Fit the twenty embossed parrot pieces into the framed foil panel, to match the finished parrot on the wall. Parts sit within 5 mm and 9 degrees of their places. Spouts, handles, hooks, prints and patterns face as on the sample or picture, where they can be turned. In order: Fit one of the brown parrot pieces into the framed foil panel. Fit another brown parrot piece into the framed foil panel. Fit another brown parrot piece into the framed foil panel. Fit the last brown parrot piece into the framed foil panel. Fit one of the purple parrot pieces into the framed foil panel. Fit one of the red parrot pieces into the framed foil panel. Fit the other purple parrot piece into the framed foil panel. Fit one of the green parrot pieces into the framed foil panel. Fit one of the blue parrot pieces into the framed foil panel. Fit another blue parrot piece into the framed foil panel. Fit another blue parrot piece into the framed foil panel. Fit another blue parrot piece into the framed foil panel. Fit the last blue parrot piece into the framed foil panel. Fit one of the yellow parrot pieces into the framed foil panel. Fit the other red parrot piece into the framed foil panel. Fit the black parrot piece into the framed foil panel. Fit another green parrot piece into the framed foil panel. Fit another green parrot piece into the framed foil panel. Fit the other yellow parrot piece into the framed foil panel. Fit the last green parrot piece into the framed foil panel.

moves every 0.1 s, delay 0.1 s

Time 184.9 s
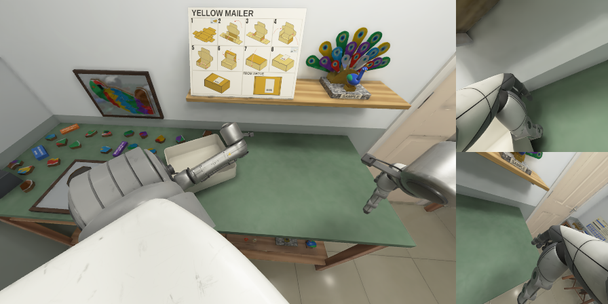C547 R602603306500600500576500564104t509490633i525612635m507613635r489613631e637551221 L505653415505598519521518404038t513486634i516411636m507453580r489456571e444633324 E550547

L493516528490481495500e531492522
L490511532496478497500e529490522
L483504535500475499500
L477499536501473500500
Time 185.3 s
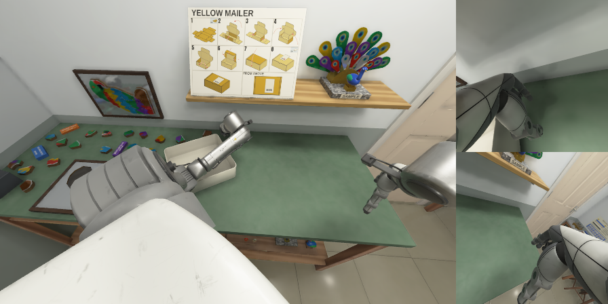C547 R602603306500600500576500564104t509490633i525612635m507613635r489613631e636551220 L502661428510599505551499414038t513486634i516411636m507453580r489456571e459629335 E550547

L468498530502472500500
L460498523502472500500
L451498517501471500500
L448497512501470501500
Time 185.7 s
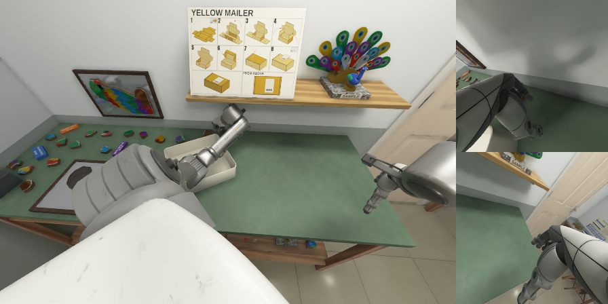C547 R602603305500600500576500564104t509490633i525612635m507613635r489613631e636551220 L488661440508599509581499441038t513486634i516411636m507453580r489456571e466623342 E550547

L454496508501475502500
L465496505501481501500
L477496502501488501500
L486497500501493501500
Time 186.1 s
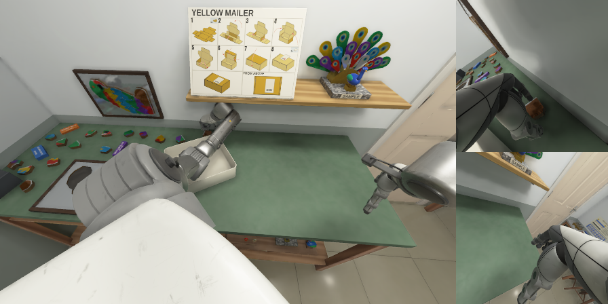C547 R602603305500600500576500564104t509490633i525612635m507613635r489613631e637551220 L470660444505599511596499471038t513486634i516411636m507453580r489456571e467619346 E550547

hold
L498498499
hold
hold
L499502500
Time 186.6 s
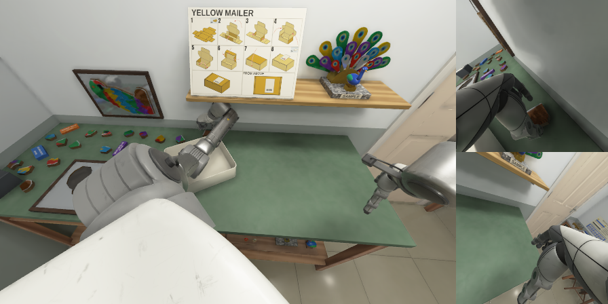C547 R602603305500600500576500564104t509490633i525612635m507613635r489613631e637551220 L468660444503599512597500475038t513486634i516411636m507453580r489456571e466619347 E550547

L498507500500499500500e500496504
L498510500
L498511500t500498500i500501500
L499509499t501494500i500505500
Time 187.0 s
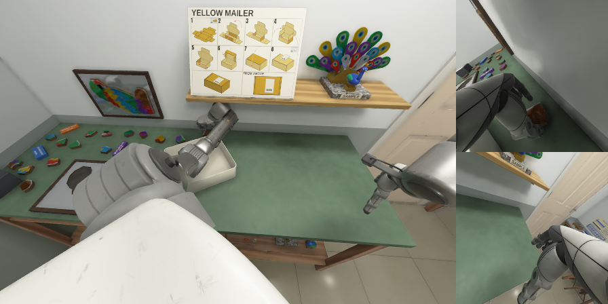C547 R602603305500600500576500564104t509490633i525612635m507613635r489613631e637551220 L467664445503599512597500476038t513486634i516411636m507453580r489456571e466618347 E550547

L500506499t502491500i500508500
L500502498t502490500i500510500
Lt501492500i500505500
Lt499503500i500502500
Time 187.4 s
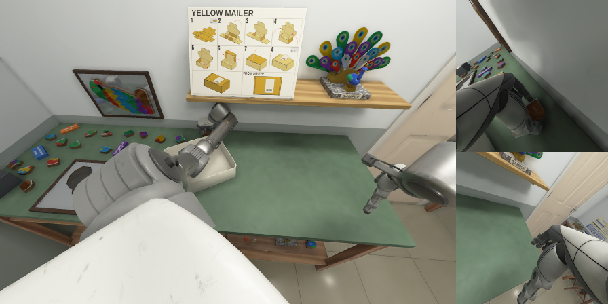C547 R602603305500600500576500564104t509490633i525612635m507613635r489613631e637551220 L467667445503599512597500476027t514479634i516418636m507453580r489456571e466619347 E550547

Lt500499499i501506499m500500499r500500499
Lt500496499i501508499m500500496r500500497
Lt501492499i501508499
Lt500492499i500507499m500500496r500500497
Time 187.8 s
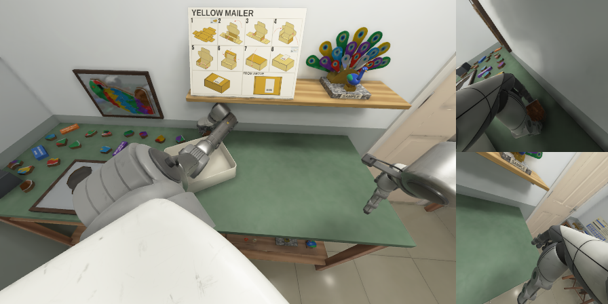C547 R602603305500600500576500564104t509490633i525612635m507613635r489613631e637551220 L467667445503599512597500476027t514480634i517421635m507453578r489456569e466619347 E550547

L500497499t501491499m500500497r500500497
L500494499t500492499m500500497r500500497
L500490499t501492499m500500497r500500497
L500487498
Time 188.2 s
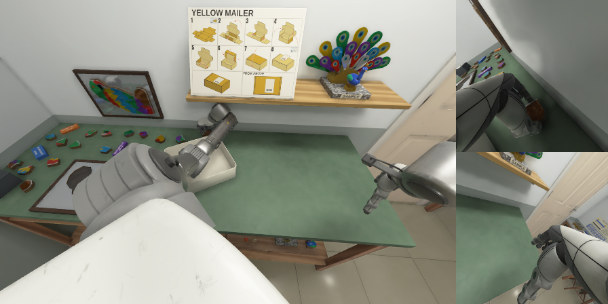C547 R602603305500600500576500564104t509490633i525612635m507613635r489613631e637551220 L467666445503599512597500476026t514479634i516421635m507453574r489456566e466619347 E550547

L504486497500502500500t501492499m500500497r500499498
L509488496500506501500
L519491494500513501500
L528495491500521500500t501493499m500499499r500499499
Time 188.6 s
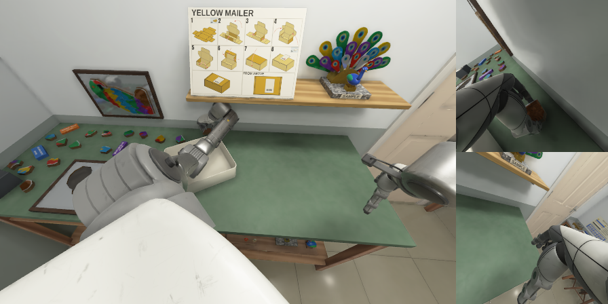C547 R602603305500600500576500564104t509490633i525612635m507613635r489613631e637551220 L470661444503599512595501470026t514479634i516421635m507453570r489455563e465620345 E550547

L537497488500530499500
L541499486500536500500
L541498485500539500500e480511486
L539499483500539499500e477507488
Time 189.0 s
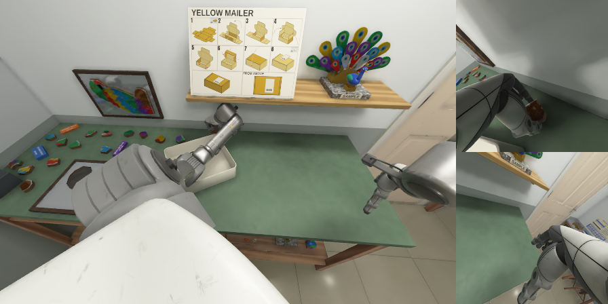C547 R602603305500600500576500564104t509490633i525612635m507613635r489613631e636551220 L486660440507599509573501431026t514479634i516421635m507452570r489454562e459626339 E550547

L534499477500538499500e474506487
L527498472500536499500
L519496468500533499500
L512493467500529499500
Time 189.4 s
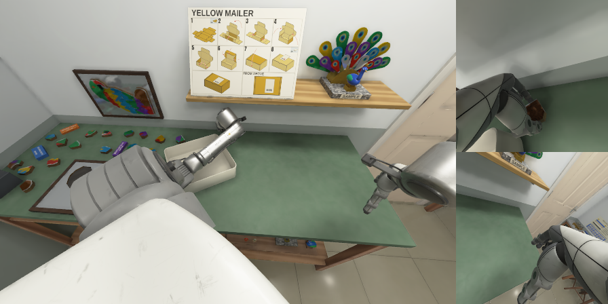C547 R602603305500600500576500564104t509490633i525612635m507613635r489613631e636551220 L498661431510599504533501406026t514479634i516421635m507452570r489454562e450628334 E550547

L507486470505524499500
L505480474511521499500
L503477477515517499500
L502476478517514498500
